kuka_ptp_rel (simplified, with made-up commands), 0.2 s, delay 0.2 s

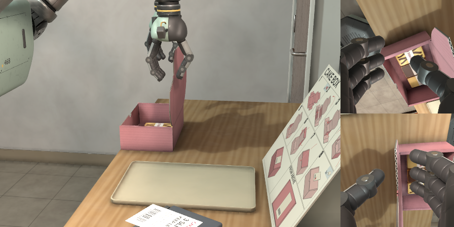R joints 134 6 -139 66 -71 55 -40, 636 -148 235, 1 -1 -100, -100 -1 -1, 31, tips 0 -25 145, 23 24 147, 0 23 146, -23 24 147. L joints 136 20 -128 88 -74 43 -59, 569 171 218, 0 1 -100, 88 -48 0, 32, tips 0 26 145, 23 -24 146, 0 -24 146, -23 -23 146. Torso joints 662. Base. Camera 827 -1345 508, -15 94 -30, 99 15 -2

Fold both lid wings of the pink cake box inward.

R: PTP_REL {A1 0.07, A2 0.08, A3 0.05, A4 0.11, A5 -0.01, A6 -0.05, A7 0.02}
R: GRIP(30.6)
L: PTP_REL {A1 -1.90, A2 -3.26, A3 -0.55, A4 -6.25, A5 -1.52, A6 1.17, A7 4.24}
